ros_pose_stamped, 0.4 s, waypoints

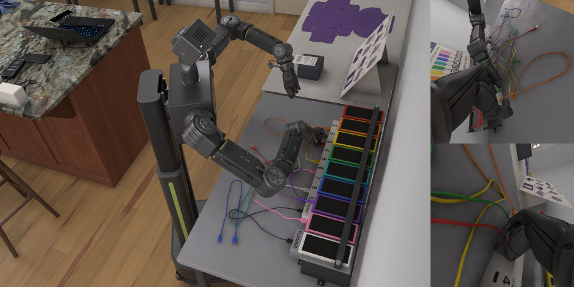R 557 -23 18, 49 -23 -84, 43 90 0, 0, tips 16 30 89, 17 41 90, 5 37 56, -8 34 50, -17 33 45. L 471 182 142, 34 -6 -94, 18 98 0, 15, tips 14 -20 91, 14 -59 92, 6 -37 62, -8 -34 56, -17 -33 50. Base. Camera 199 -1282 1370, -5 70 -71, 99 -4 -11
right_pose: {position: {x: 0.5570, y: -0.0231, z: 0.0183}, orientation: {x: 0.211, y: 0.936, z: -0.063, w: 0.276}}
right_gripper: {position: 0.0000}
right_thumb: {thumb_x: 0.0164, thumb_y: 0.0305, thumb_z: 0.0886}
right_index: {index_x: 0.0166, index_y: 0.0411, index_z: 0.0897}
right_middle: {middle_x: 0.0053, middle_y: 0.0368, middle_z: 0.0558}
right_ring: {ring_x: -0.0079, ring_y: 0.0337, ring_z: 0.0503}
right_little: {little_x: -0.0173, little_y: 0.0333, little_z: 0.0455}
left_pose: {position: {x: 0.4714, y: 0.1821, z: 0.1415}, orientation: {x: 0.087, y: 0.980, z: -0.016, w: 0.177}}
left_gripper: {position: 0.0152}
left_thumb: {thumb_x: 0.0141, thumb_y: -0.0198, thumb_z: 0.0907}
left_index: {index_x: 0.0140, index_y: -0.0588, index_z: 0.0915}
left_middle: {middle_x: 0.0055, middle_y: -0.0365, middle_z: 0.0619}
left_ring: {ring_x: -0.0080, ring_y: -0.0336, ring_z: 0.0555}
left_little: {little_x: -0.0174, little_y: -0.0329, little_z: 0.0501}
base: {forward: 0.0000, left: 0.0000, turn_left: 0.000}

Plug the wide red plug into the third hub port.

right_pose: {position: {x: 0.5646, y: -0.0288, z: 0.0192}, orientation: {x: 0.212, y: 0.935, z: -0.063, w: 0.276}}
right_thumb: {thumb_x: 0.0168, thumb_y: 0.0455, thumb_z: 0.0811}
right_index: {index_x: 0.0200, index_y: 0.0269, index_z: 0.0795}
right_middle: {middle_x: 0.0053, middle_y: 0.0374, middle_z: 0.0535}
right_ring: {ring_x: -0.0080, ring_y: 0.0343, ring_z: 0.0481}
right_little: {little_x: -0.0178, little_y: 0.0344, little_z: 0.0436}
left_pose: {position: {x: 0.4730, y: 0.1815, z: 0.1408}, orientation: {x: 0.087, y: 0.980, z: -0.016, w: 0.176}}
left_gripper: {position: 0.0151}
left_thumb: {thumb_x: 0.0140, thumb_y: -0.0200, thumb_z: 0.0907}
left_index: {index_x: 0.0137, index_y: -0.0592, index_z: 0.0914}
left_middle: {middle_x: 0.0056, middle_y: -0.0365, middle_z: 0.0620}
left_ring: {ring_x: -0.0081, ring_y: -0.0337, ring_z: 0.0549}
left_little: {little_x: -0.0177, little_y: -0.0329, little_z: 0.0496}
base: {forward: 0.0002, left: -0.0001, turn_left: 0.000}
